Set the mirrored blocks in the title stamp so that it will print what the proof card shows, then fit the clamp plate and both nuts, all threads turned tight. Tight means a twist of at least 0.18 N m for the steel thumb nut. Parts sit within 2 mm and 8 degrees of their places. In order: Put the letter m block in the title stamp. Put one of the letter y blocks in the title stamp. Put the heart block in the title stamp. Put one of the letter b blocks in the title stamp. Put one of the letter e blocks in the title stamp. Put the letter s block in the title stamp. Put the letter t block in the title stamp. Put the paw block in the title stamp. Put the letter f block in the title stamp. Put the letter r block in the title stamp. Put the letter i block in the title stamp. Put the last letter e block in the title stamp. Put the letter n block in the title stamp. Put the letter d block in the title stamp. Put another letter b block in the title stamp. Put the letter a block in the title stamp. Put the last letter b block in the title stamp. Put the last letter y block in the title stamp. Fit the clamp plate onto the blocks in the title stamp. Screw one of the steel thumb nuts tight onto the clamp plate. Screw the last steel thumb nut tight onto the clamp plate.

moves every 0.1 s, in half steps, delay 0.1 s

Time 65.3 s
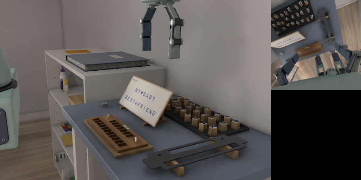C515 R514521421500600500536500407138e453406378

hold
B500502501
B500507503
B501514506
B501521509
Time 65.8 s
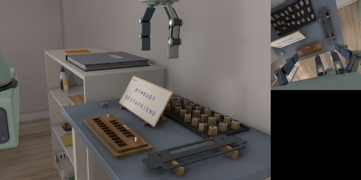C515 R513521424500600500537500407138e452406381

B501526511
B501530513
B502533514
B502534515
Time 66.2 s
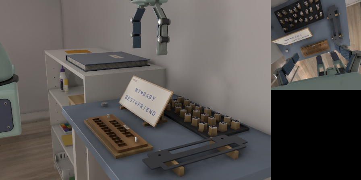C515 R507521439500600500540500408138e447406394

B501533515
B501531514
B501528512
B501523509
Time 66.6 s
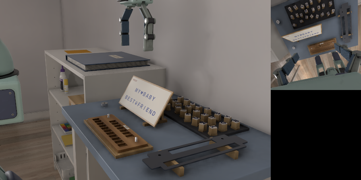C515 R499521456500600499544499410138e441406408

B501516507
B500509504
hold
hold
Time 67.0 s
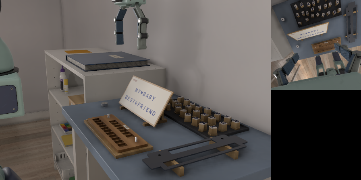C515 R496521461500600499545499411138e439406413

hold
hold
hold
R500502500
R500512500e500512500
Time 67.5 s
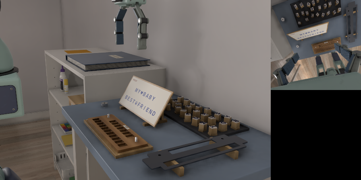C515 R496521461500600500545500411138e439406412

R500526500e500528500
R500540500e500540500
R500550500e503544502
R500554500e505544503
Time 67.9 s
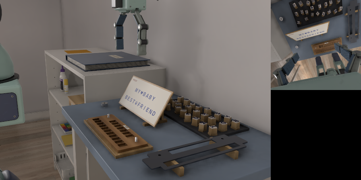C515 R496528461500600500545500411138e439414413

R500546500e502542501
R500540500e498540499
R500540500e498540499
R500540500e500540500
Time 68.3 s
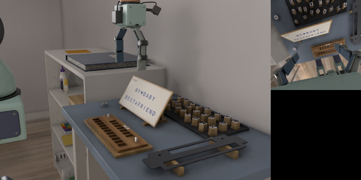C515 R496538461500600500545500411138e440423413

R500538500e500540500
R500538500e498540499
R500536500e497540498
R500526500e493538496
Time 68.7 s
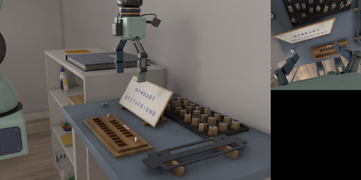C515 R496546461500600500545500411138e440431413

hold
R500502500
hold
hold
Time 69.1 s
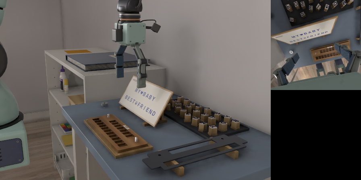C515 R496548461500600500545500411138e439434412

hold
R530484506500496500460
R563466511500492500460
R588460513500490500460
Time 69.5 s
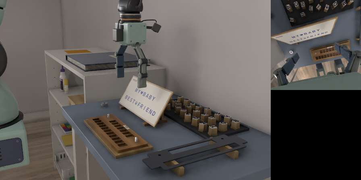C515 R500546462500600500547499412134e442435413

R598464515500488500460
R606468518500488500460
R608472519500488500460
R606474518501488498460
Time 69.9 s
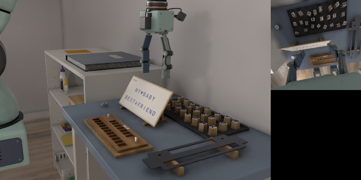C515 R521538466499600499554500416080e456442418

R607476516501488498460
R609476517501488498467
R608478519501488498500
R597482517501488498500
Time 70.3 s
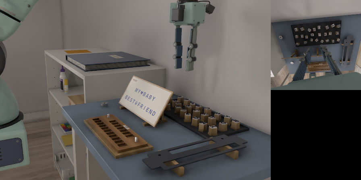C515 R544532469499600500562500421026e474455424

R582488514501490498500
R549498509
R518508505
R502506501
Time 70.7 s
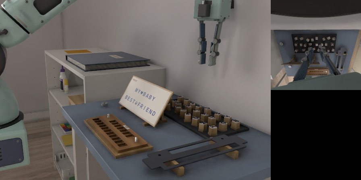C515 R559531472499600500566501425025e483467428

hold
hold
hold
R492504476500526500500
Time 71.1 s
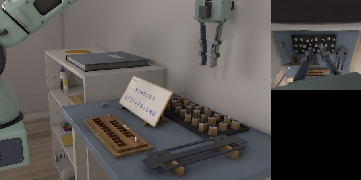C515 R559531472500600500566500425025e483466428

R486510450500554500500
R483524436500568500500
R481542435500572500500
R482552437500572500500
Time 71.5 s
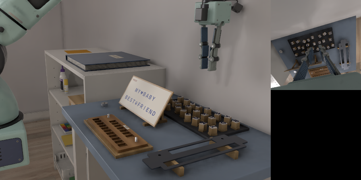C515 R556536461500600500532500405025e477457422

R482554437500574500500
R483558443499574502500
R485560447499572502500
R486566450500572500500
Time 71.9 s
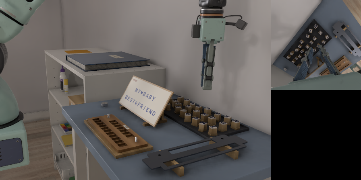C515 R552548448500600500477500403025e473453420

R487566455498570499500
R489566466497560501500
R494560479499546502500
R498544489500526500500
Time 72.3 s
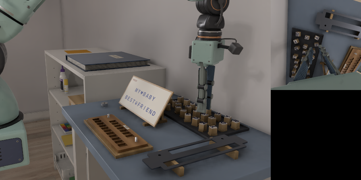C515 R550562440500600500435500424025e474455421

R499524497
hold
hold
R500500500500500500500
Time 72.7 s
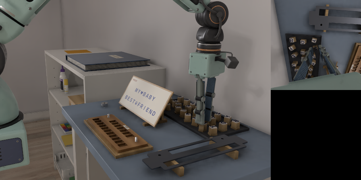C515 R550567439500600500430500429025e475455421

hold
R500502500
R502508501
R504516505500498500500
R504520505
R502522501
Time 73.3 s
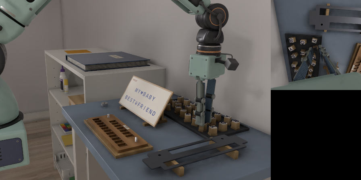C515 R550569440500600500430500429025e477457422

R500516500
R500508500500500500484
R500502500
hold
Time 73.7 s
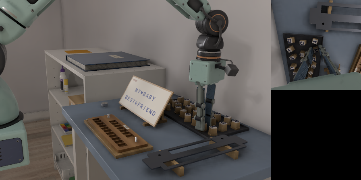C515 R550572440500600500430500428019e477458422

hold
R500496500
R500472500500498500500
R497448498500492500500
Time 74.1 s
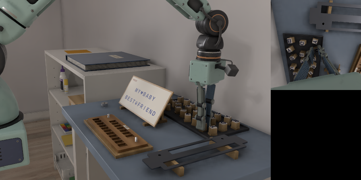C515 R550571440500600500430500428017e477457422

R482446495500468500500
R468458491500442500500
R457470488499430502500
R454478486499426502500
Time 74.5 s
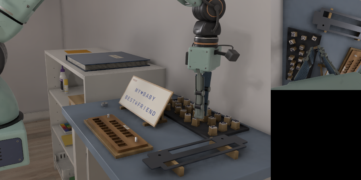C515 R546561438501600500455500411017e470450417

R451484487501426503500
R450484486502428501500
R448486484500426500500
R448488484500428500500
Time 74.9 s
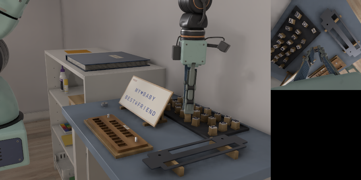C515 R535557435500600500509500400017e461443411

R450490486499428502500
R448490484499426502500
R448492484499426502500
R448494485502428501500
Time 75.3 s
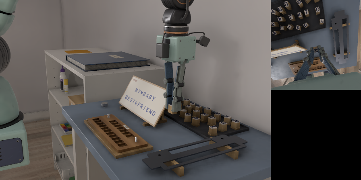C515 R523555431500600500560499420017e453438406

R448496484502428501500
R446496483499426502500
R450498486499428502500
R450502486500426500500
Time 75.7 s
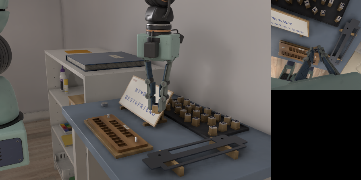C515 R512554428500600500593500462017e444434403

R448506484500428500500
R448510484499426502500
R454518486499426502500
R460528488500432500500
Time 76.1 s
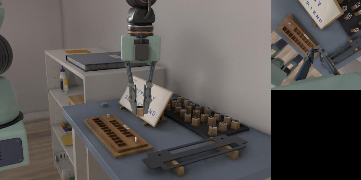C515 R501556424500600500599500517017e436432401

R474542492500456500500
R488550497500480500500
R497540501
R498522499
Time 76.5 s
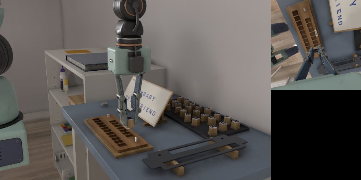C515 R496565423500600500590501543017e440433401

R500508500500500500500
hold
hold
hold
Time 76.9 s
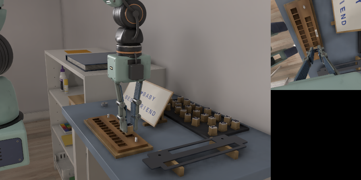C515 R496567423500600500590501544017e441433401

R502504501500498500500
R504508501500496500500
R504508501
R502506501
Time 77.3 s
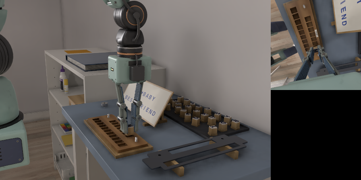C515 R497568423499600500589501545017e443434401

R500506500
R500508500
R500508500
R500508500
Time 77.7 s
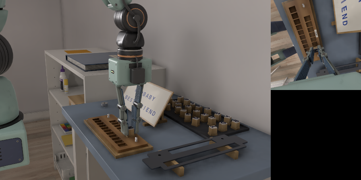C515 R497570423500600500589500545017e444434401

hold
hold
hold
R500500500
R500500500500500500510
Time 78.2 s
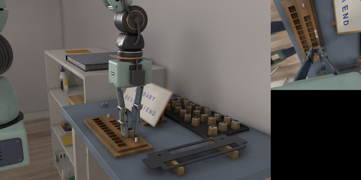C515 R497571423500600500589501545017e444435402

R500500500500500500508
hold
hold
R502496501
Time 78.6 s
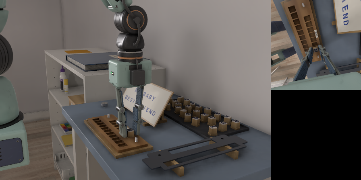C515 R497571423500600500589501545025e444435402

R509474501500502500500
R524450504500504500500
R553448507500506500500
R582462511500510500500
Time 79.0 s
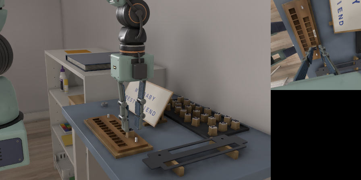C515 R501563424500600500590500543025e442434401

R595476513502510501500
R599480513500510500500
R599486513500512500500
R601490514500512500500
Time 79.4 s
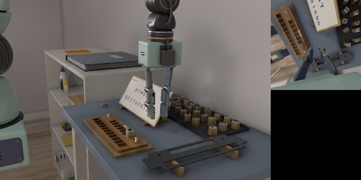C515 R521558427499600500593501536025e456439402

R601496514500510500500
R599502513499510497500
R599512513499512497500
R594520514499510497500
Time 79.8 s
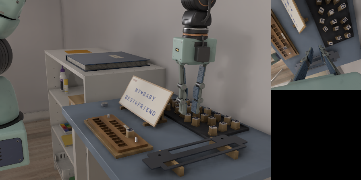C515 R543557430499600500596501528025e472449404

R570534511501508498500
R543540507501506498500
R519532501
R504518501
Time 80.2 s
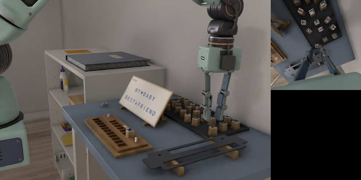C515 R556564432498600500597502523025e482458406

R500508500
hold
hold
hold
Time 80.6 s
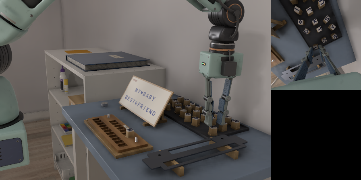C515 R556566432499600500597501523025e482458406

R499508502
R497518501500498500500
R497524501
R500522500
R500516500
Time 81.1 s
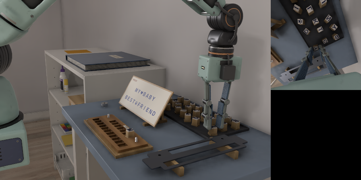C515 R556570432499600500597501524025e483460406

R500510500500500500484
hold
hold
hold
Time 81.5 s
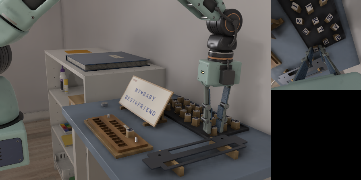C515 R556571432499600500597501524025e484460406

hold
hold
hold
hold
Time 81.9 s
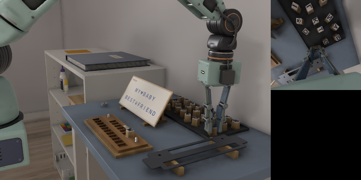C515 R556571432499600500597501524017e484460406

R500496500
R500470500498502499500
R497446501498510499500
R479446498500536500500
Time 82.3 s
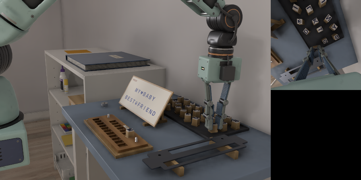C515 R555565432500600499598501521017e481458407

R463462497500562500500
R449474497499572502500
R445478497499576502500
R445482497499576502500
